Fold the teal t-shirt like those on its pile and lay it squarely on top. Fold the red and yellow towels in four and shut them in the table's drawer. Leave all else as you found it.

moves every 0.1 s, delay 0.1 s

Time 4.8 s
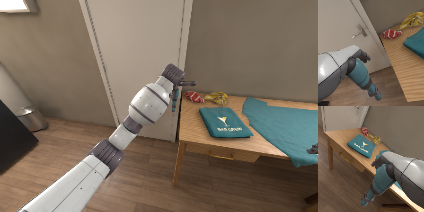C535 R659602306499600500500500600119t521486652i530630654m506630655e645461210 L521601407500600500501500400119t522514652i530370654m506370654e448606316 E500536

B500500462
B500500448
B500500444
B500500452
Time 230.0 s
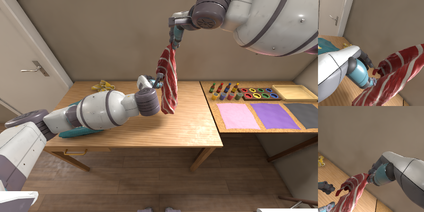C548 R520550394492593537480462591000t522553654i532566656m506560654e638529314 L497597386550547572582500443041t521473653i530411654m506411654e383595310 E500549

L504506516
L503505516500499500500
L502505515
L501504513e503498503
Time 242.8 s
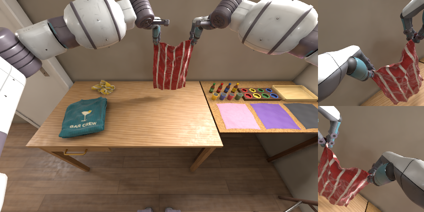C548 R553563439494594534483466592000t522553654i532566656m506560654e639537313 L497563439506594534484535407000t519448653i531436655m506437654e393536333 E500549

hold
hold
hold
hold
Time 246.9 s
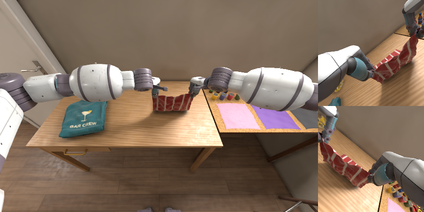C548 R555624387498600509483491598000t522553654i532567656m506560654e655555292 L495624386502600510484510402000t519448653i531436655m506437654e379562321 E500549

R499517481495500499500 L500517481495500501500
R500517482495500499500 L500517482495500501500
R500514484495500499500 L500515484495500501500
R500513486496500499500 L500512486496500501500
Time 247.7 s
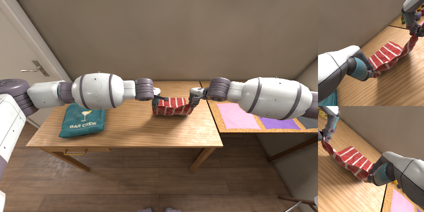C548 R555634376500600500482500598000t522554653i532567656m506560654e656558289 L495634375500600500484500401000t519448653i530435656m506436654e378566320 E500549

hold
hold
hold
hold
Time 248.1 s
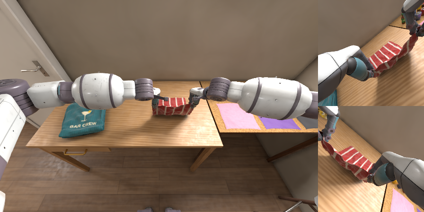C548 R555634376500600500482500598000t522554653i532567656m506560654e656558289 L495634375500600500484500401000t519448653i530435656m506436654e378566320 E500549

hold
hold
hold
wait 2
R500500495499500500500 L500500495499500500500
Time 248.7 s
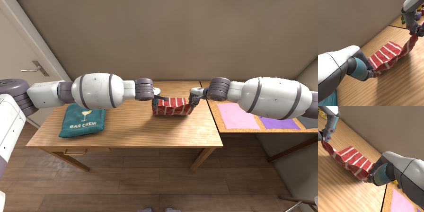C548 R555634376500600500482500598000t522554653i532567656m506560654e656558289 L495634375500600500484500401000t519448653i530435656m506436654e378566320 E500549

R501501490 L500501490
R502501486498500500500 L500501486498500500500
R503501483497500500500 L500501483497500501500
R502500481497499499500 L500500481497500501500e498497499
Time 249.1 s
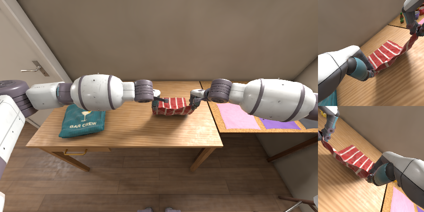C548 R556634371500600498482502598000t522554653i532567656m506560654e657558288 L495635371500600498484498401000t519448653i530435656m506436654e378567319 E500549

R503501480497500499500 L500501480497500501500e498497499
R503501479497500499500 L499501480497500501500e498499499
R503502479496500500500 L499502479496500501500e498501499
R502502480 L500502480e498501499
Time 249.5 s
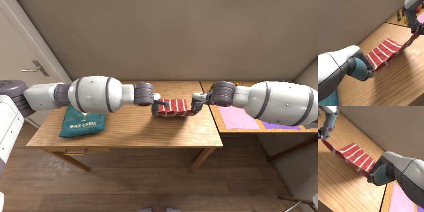C548 R557635363501600494482506598000t522554653i532567656m506560654e659557284 L495635363499600494484494402000t519448653i530435656m506436654e377566319 E500549

R503500483497500499500 L500500482497500500500
R502501485497500499500 L500501485
R501501488 L500501488498500501500
R500501493 L500501493
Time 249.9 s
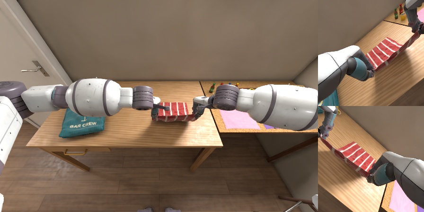C548 R558635357502600491482509598000t522554653i532567656m506560654e661556281 L495635356499600491484491402000t519448653i530435656m506436654e376567318 E500549

R501500497499500500500
L500500500499500500500
hold
hold
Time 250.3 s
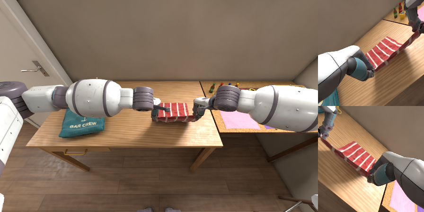C548 R558635355502599490482510598000t522554653i532567656m506560654e661556280 L495635354498599490484490402000t519448653i530435656m506436654e376567318 E500549

hold
hold
R499500508499500500500e497497507 L500500508499500500500
R499501516498500499500e494497513 L500501516
R499501523498500499500e492499517 L500501523498500500500
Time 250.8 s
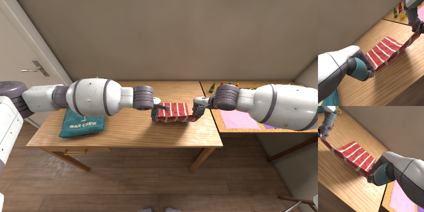C548 R558635357502599489482511598000t522554653i532567656m506560654e661556281 L495635356498599489484489402000t519448653i530435656m506436654e376567319 E500549

R499503525497500499500e491501517 L499503525497500500500
R499504528497500500500e490502518 L499504528496500501500
R499503530497500500500e488500520 L500502530497500501500
R500507531497500499500 L500506530496500500500
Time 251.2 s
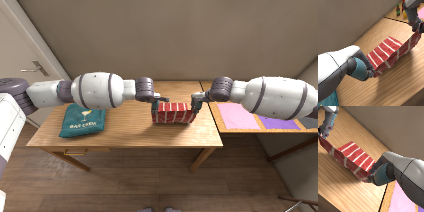C548 R558636367503599485482515597000t522554653i532567656m506560654e657556288 L494636366497599485484485403000t519448653i530435656m506436654e379565320 E500549

R499507533496500499500 L500507533496500500500
R498507535496500499500 L499507536496500501500e513497509
R499509536495500499500 L500509537496500501500e516497511
R500512537495500499500 L500512537495500501500e518500511
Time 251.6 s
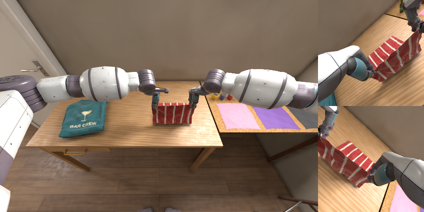C548 R557639378504598479483521596000t522554653i532567656m506560654e651557297 L494639378496598479484479404000t519448653i530435656m506436654e383565324 E500549

R500515537494500499500 L500515537494500501500e520503512
R500517537494500499500 L500517537494500501500
R499519536494500498500 L500518537494500501500
R499520535494500498500 L500520535494500501500m500509495
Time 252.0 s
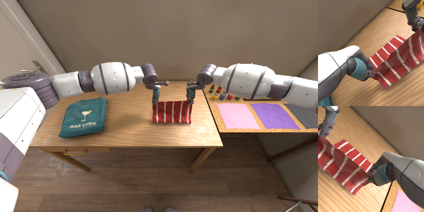C548 R557644393505595470483530594000t522554653i532567656m506560654e641559308 L494645393495595471484470406000t519447653i530435656m506436654e392566329 E500549

R499520532494500499500e471507525 L500520533494500501500
R500522529494500499500 L500522529495500501500
R500522526495500499500 L501522526495500501500
R500523522495500498500 L501523523495500501500
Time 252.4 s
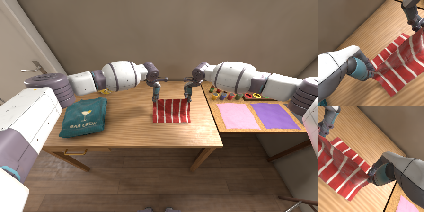C548 R557654408507592460483540590000t522554653i532567656m506560655e629563319 L494654407493592461485460410000t518447653i530435656m505436654e403569334 E500549

R500522520496500498500 L501522521496500501500e528508508
R500521519496500499500 L500521519496500501500e526506506
R500521516496500499500 L500520516497500501500
R500520513497500499500 L500520513497500501500
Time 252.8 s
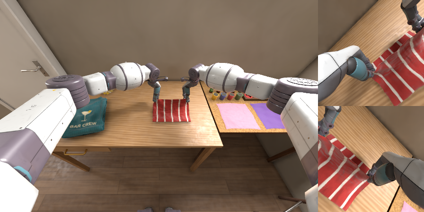C548 R557663416508588454484547587000t522554653i532567656m506561655e617568326 L494663415492588454485453413000t518447653i530435656m505436654e415573337 E500549

R499516511498500499500 L500517511498500501500
R500509507 L500509507499500501500
hold
hold
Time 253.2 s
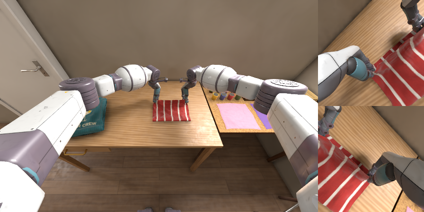C548 R557668419509587451485550585000t522554653i532567656m506561655e609572329 L494669419492587451486450415000t518447653i530435656m505436654e424577338 E500549

hold
hold
L500501501
R500501501
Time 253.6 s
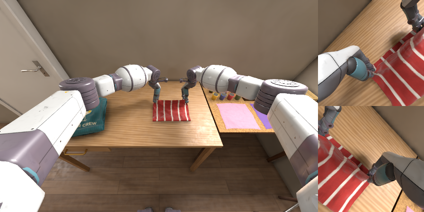C548 R557668420509587451485550586000t522554653i532567656m506561655e609572330 L494669419491587451486450414000t518447653i530435656m505436654e424577338 E500549

hold
hold
R501500499
hold
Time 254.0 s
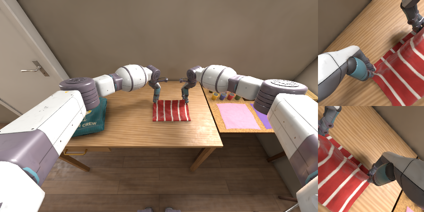C548 R557668420509587451485550586000t522554653i532567656m506561655e609572329 L494669419491587451486450414000t518447653i530435656m505436654e424577338 E500549

hold
hold
R499503502499499500500 L500503502499500500500
R499507504498499500500 L500507504
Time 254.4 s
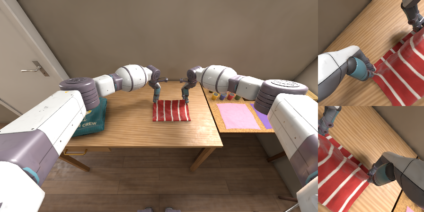C548 R557669419509587451485550585000t522554653i532567656m506561655e609572329 L494669419491587451486450414000t518447653i530435656m505436654e424577338 E500549

R499511505498500500500 L500511505498500500500
R500512506498500499500 L499512506498500500500
R501510506 L500510506498500500500
R500508505499500499500 L500508505i498525489
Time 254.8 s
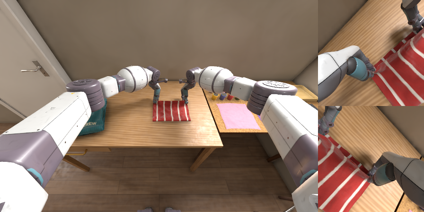C548 R557672421509585449484552584000t522554653i532567656m506561655e604575331 L494672421492586449486448416000t518447653i530435656m505436654e428579338 E500549

R500505502 L500505502
hold
L500500500
hold
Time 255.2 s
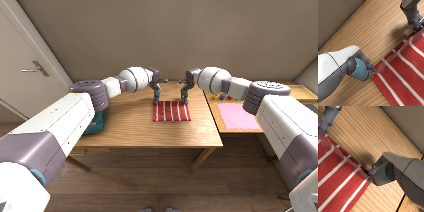C548 R557674422510585448485553583000t522554653i532567656m506561655e601576332 L494675422492585448486447416000t519448653i531435656m505436654e432580338 E500549

R500501500
hold
R500500501t503527487i497478490m501492495 Lt506473488i498521491m502507496
R500500501t501509495i497494497m500504498 L500500501t504490495i499507497m501497499
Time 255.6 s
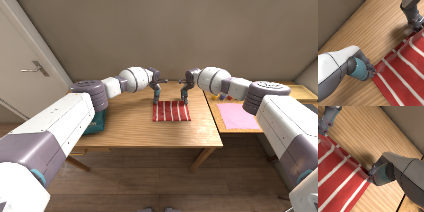C548 R557675422510585448485553584000t522554653i532567656m506561655e601576332 L494675422491585448486448416000t519448653i531435656m505436654e432580338 E500549

R500500502t500487499i498509498m500517500 L500500502t503512500i500489500m501487500
R500500502t501479501i500516500m500521501 L500500503t504521501i502487499m500481501
R500500503t500475501i500519500m500520501 L500500503t504522501i500479499m500483500
R500500503t500485501i500511500m500510500 L500500503t501514500i500486499m500490500
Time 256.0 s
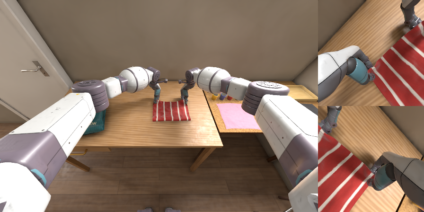C548 R557675423510585448485553584009t522545652i530574655m506575654e600576332 L494675423491585448485447416009t521456653i530428655m506425654e433580339 E500549

R500500503t500495500i500503499 L500500503t500504500i500493500m500497500
R500500503i500500499 L500500503
R500500503t500501500 L500500503i500501500
R500500502 Lt500499500i500501500
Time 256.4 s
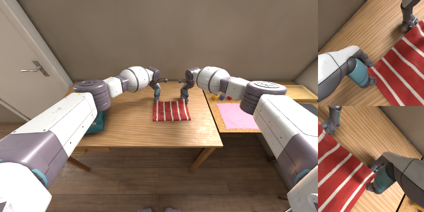C548 R557674425510585448485553584033t522531653i530584654m506585654e599576333 L494675424491585448486447416033t521469653i530415655m506415654e434580339 E500549

R500500501
R500500501e498497502 L501500501
hold
hold
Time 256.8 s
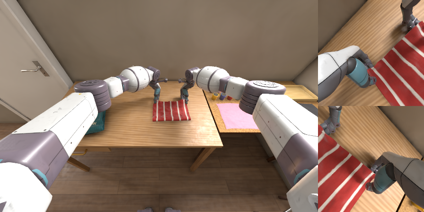C548 R557675425510585448485553584033t522531653i530585654m506585654e598576333 L494675425491585448486447416032t521468653i530416654m506416654e435580339 E500549

hold
hold
R500499501 L499499501
R500499507 L500499507
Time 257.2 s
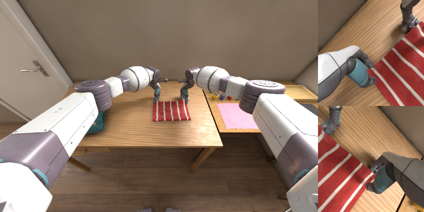C548 R557675425510585448485553584033t522531653i530585654m506585654e598576333 L494675425491585448486447416032t521468653i530416654m506416654e435580339 E500549

R500500513 L500499514
R499499519 L501498519
R500497521 L500497521
R499491521503500501500 L500491521503500500500
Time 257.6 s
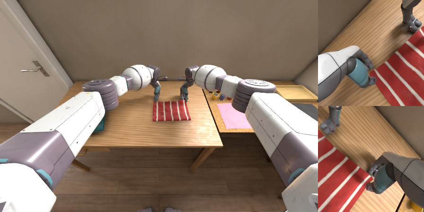C548 R557674431510585448485553583033t522531653i530585654m506585654e592576335 L494674430492585448485447416032t521468653i530416654m506416654e443580340 E500549

R500484519506500501500m500499500 L500484519506500500500
R501477513508500501500 L499477513508500500500e479486504
R500473505508500501500 L500474505508500499500
R501474500508500501500e537483492 L498473500508500498500
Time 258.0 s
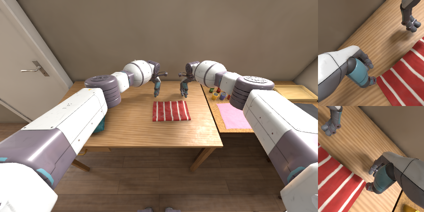C548 R557667438508589455484546587033t522531653i530585654m506584654e589574337 L494667437492589455485454413032t521468653i530416654m506416654e446576341 E500549

R501474498508500502500e535483491 L499474497508500498500
R500474498507500502500e531484491 L499475497507500498500
R501475498506500502500 L500474498506500498500
R500480498505500501500 L500480497505500499500
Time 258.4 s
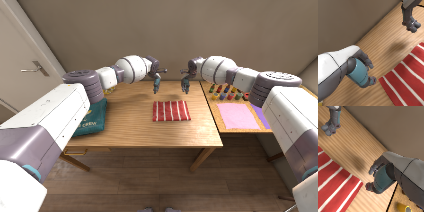C548 R557656438507593465483536592032t522531653i530585654m506584654e603567334 L494656438494594465484465408032t521468653i530416654m506416654e429570341 E500549

R501484498504500501500 L500484497504500499500
R500487500503500501500 L500488500
hold
hold
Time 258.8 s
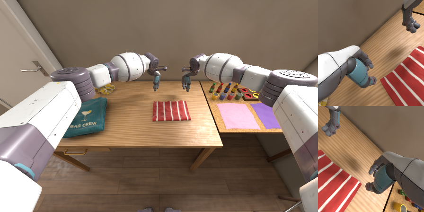C548 R557650437506595470483531594032t522531653i530585654m506584654e610564331 L494650437495595470484470406032t521468653i530416654m506416654e422567340 E500549

L500501500500500500500
hold
hold
hold
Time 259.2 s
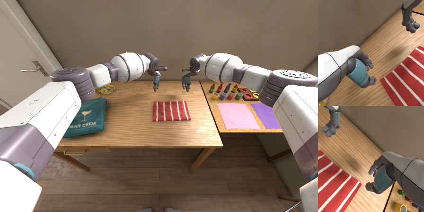C548 R557650437506595470483531594032t522531653i530585654m506584654e610564331 L494650437495595470484469406032t521468653i530416654m506416654e422567340 E500549

hold
R499500500501498500500t500496500i500504500m500504500 L500500497501502500500t500504500i500496500m500496500
R497500499501496501500 L499500493501504499500
R495500498501494501500 L498500490501506499500
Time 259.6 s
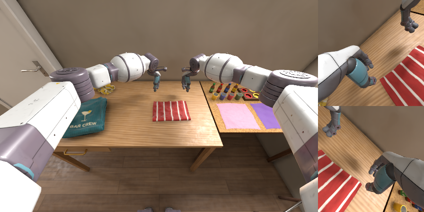C548 R557650437506595471481530594036t521530653i530586654m506586654e610564331 L494651436494595471482470406036t521470653i530414654m506414654e421567340 E500549

R494500497501494501500 L498500489501506499500
R494500497502493501500m500501500 L498499488502507499500
R494501497502493501500 L498500487502507499500e483498495
R493501497502492501500 L499500486502508499500e484498495
